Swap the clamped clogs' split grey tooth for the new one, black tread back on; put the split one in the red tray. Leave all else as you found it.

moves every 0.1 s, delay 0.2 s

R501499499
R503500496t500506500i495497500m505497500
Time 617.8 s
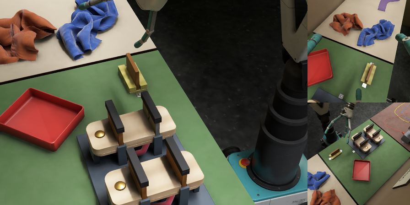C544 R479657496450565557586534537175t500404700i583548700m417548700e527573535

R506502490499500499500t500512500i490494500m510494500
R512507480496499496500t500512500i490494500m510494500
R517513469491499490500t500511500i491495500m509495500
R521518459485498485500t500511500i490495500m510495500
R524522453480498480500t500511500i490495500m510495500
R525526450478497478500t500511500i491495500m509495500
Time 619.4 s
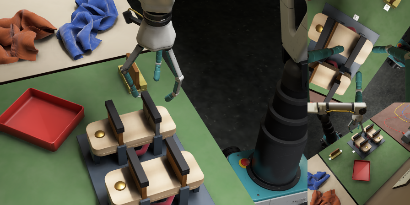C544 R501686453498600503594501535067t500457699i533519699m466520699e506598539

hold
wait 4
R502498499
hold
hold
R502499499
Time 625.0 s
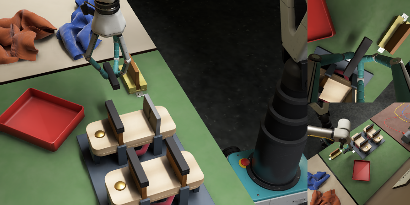C544 R472702488501600500593499536009t500484698i503508696m496508696e499610569

R469547535t500542480i463473473m538473473e495527516
R475546528i464473474m538473474
R483541520
R491533511i463473473m538472473
R497524505
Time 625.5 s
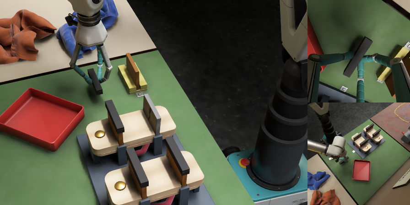C544 R459720502501600501593499536009t500484698i503508696m496508696e497620578

R500515501
Rt500543480i463472473
R501502499
Ri462472473m539472473
Ri463472473
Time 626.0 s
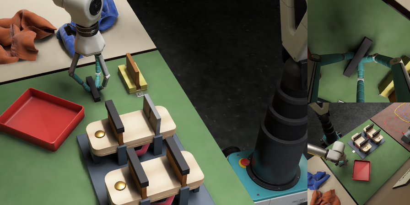C544 R457729504500600501593499536009t500484698i503508696m496508696e496626578

Rm538472473
Rt500533487i471479482m530478482
Rt500511496i490492495m511492495
R501498500t500499500i500500501m500500501
Rt500499500i501501500m499501500
Rt500499500m499501500
R501499499t500499499i501500499m499500499
R501498499t500495500i507502500m493502500
R501492499t500487501i516506502m485505502
R502484499500500499500t500482501i522508502m479508502
R505471496499500499500t500481501i522509502m478509502
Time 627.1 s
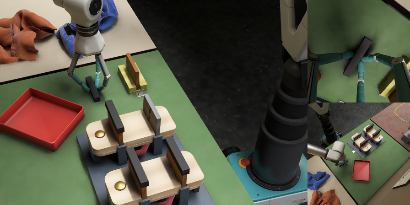C544 R457728504500600501593499536017t500479698i507510696m493510697e496626578

R510461492496500498500t500483500i520509501m480509501
R518454484491500497500t500484500i517509501m483509501
R526452477487500495500t500491500i512506500m489506500
R533453471483500494500t500497500m494503500
R537457466482500493500e507497521
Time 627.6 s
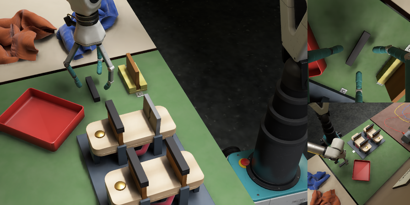C544 R459718502502600497593499536079t500451699i538523699m462523699e497622581

R540461462481500493500e505500518
R542465460481500493500e504502515
R544469458481500492500
R544473457481500492500
R545478455481500492500
